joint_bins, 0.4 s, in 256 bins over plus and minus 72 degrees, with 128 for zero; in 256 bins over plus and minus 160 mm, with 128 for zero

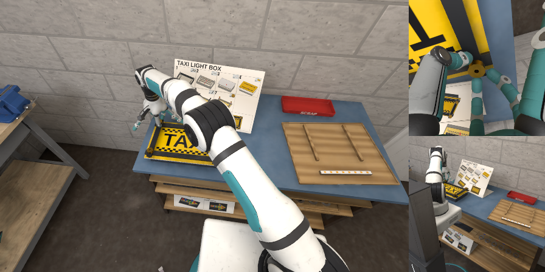R joints -42 64 46 0 70 23, 599 495 89, 0 0 -100, 94 34 0, 31, tips 0 -23 147, 110 -36 132, 14 19 147, -14 19 147, -107 -34 135. Torso joints 718. Base. Head 8 53. Camera 16 200 796, 59 8 -80, 14 -99 0

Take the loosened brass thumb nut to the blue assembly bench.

128 128 129 129 127 189 50 128 128 128 127 128 128 128 128 128 128 128 128 128 128 128 128 128 128 128 128 128
